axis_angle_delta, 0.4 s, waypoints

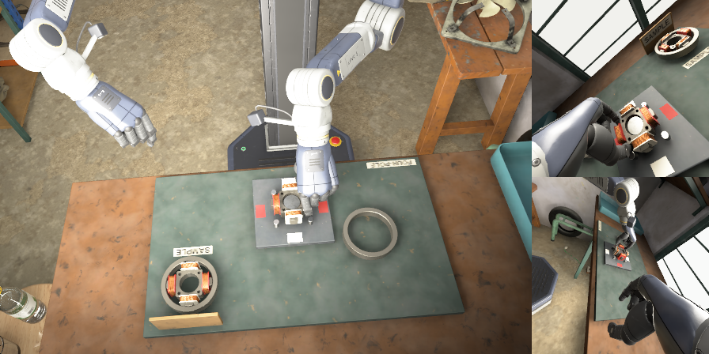R 380 -350 958, 0 0 -100, 50 87 0, 27, tips 15 18 124, 14 76 125, 6 44 74, -10 40 66, -22 40 59. L 503 -21 863, 0 1 -100, -100 0 0, 21, tips 13 -23 124, 14 -72 125, 7 -45 63, -10 -43 56, -22 -42 51. Camera 923 -97 1644, -53 0 -85, 7 100 -4

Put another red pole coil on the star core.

right position: 0.0 0.0 0.0; gripper: 2.7; thumb: 0.0 0.0 0.0; index: 0.0 0.0 0.0; middle: 0.0 0.0 0.0; ring: 0.0 0.0 0.0; little: 0.0 0.0 0.0
left position: 0.1 0.1 0.8; gripper: 2.7; thumb: 0.1 0.5 0.0; index: 0.1 -0.3 0.0; middle: 0.0 0.1 0.9; ring: 0.0 0.2 0.6; little: 0.1 0.3 0.7
